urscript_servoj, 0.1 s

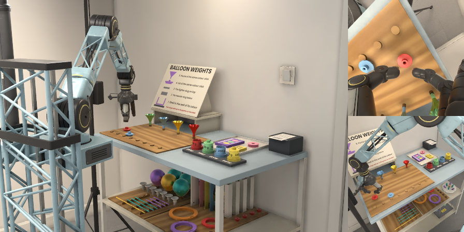R joints -21 43 7 85 -6 53 -7, 750 324 67, 0 0 -100, 81 59 0, 25, tips 0 -26 158, 30 124 158, 0 23 161, -30 123 158. Torso joints 452. Camera -1037 -1296 584, 79 57 -20, 58 -81 -1
servoj([-0.3624, 0.7481, 0.1170, 1.4780, -0.0979, 0.9225, -0.1217])
rq_move(212)
set_thumb([0.000, -0.026, 0.158])
set_index([0.030, 0.124, 0.158])
set_middle([0.000, 0.023, 0.161])
set_ring([-0.030, 0.123, 0.158])
set_torso([0.452])

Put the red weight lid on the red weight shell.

servoj([-0.3622, 0.7529, 0.1171, 1.4795, -0.0979, 0.9156, -0.1219])
set_thumb([0.000, -0.025, 0.158])
set_index([0.030, 0.125, 0.157])
set_middle([0.000, 0.024, 0.161])
set_ring([-0.030, 0.125, 0.157])
